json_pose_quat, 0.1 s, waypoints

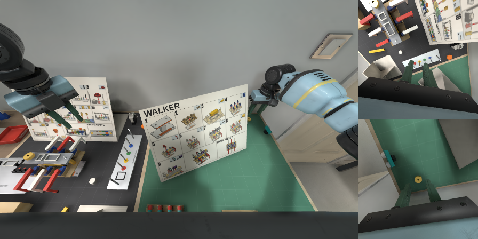R 630 -393 861, 0 -1 -100, 2 100 -1, 38. L 431 327 1026, 0 -1 -100, 80 -60 1, 24. Base. Head 0 49. Camera 192 0 1306, 66 0 -76, 0 -100 0
{"right": {"position": [0.630, -0.393, 0.861], "rotation": [0.000, 0.010, 1.000, -0.007], "gripper": 0.038}, "left": {"position": [0.431, 0.327, 1.026], "rotation": [0.004, 0.895, 0.445, 0.000], "gripper": 0.024}, "base": [0.000, 0.000, 0.000], "head": [-0.002, 0.856]}

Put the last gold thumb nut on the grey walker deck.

{"right": {"position": [0.640, -0.393, 0.831], "rotation": [0.001, 0.015, 1.000, -0.005]}, "left": {"position": [0.432, 0.327, 1.025], "rotation": [0.001, 0.895, 0.446, 0.004], "gripper": 0.025}, "head": [-0.008, 0.856]}
